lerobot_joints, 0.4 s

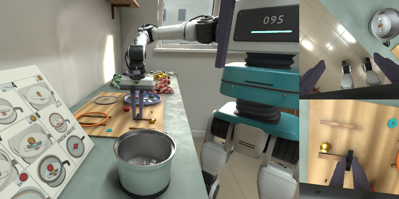R joints 71 85 -89 122 79 -76 2, 331 -384 30, 0 0 -100, 59 -81 0, 17. L joints 109 16 -84 80 -74 104 -112, 465 45 301, 0 0 -100, 0 -100 0, 128. Torso joints 378. Base. Camera 786 82 334, -71 -62 -33, -66 75 1
{"right_j1.pos": 70.8, "right_j2.pos": 85.3, "right_j3.pos": -89.2, "right_j4.pos": 122.4, "right_j5.pos": 78.6, "right_j6.pos": -75.6, "right_j7.pos": 2.5, "right_grip.pos": 13, "left_j1.pos": 108.9, "left_j2.pos": 15.6, "left_j3.pos": -83.9, "left_j4.pos": 80.2, "left_j5.pos": -73.6, "left_j6.pos": 103.8, "left_j7.pos": -112.5, "left_grip.pos": 100, "t1.pos": 378.3, "forward.pos": 0.0, "left.pos": 0.0, "turn_left.pos": 0.0}

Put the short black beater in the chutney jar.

{"right_j1.pos": 73.6, "right_j2.pos": 83.4, "right_j3.pos": -85.8, "right_j4.pos": 123.0, "right_j5.pos": 81.7, "right_j6.pos": -81.0, "right_j7.pos": 5.6, "right_grip.pos": 10, "left_j1.pos": 108.9, "left_j2.pos": 15.6, "left_j3.pos": -83.9, "left_j4.pos": 80.1, "left_j5.pos": -73.6, "left_j6.pos": 103.8, "left_j7.pos": -112.5, "left_grip.pos": 100, "t1.pos": 378.3, "forward.pos": 0.1, "left.pos": 0.0, "turn_left.pos": 0.0}
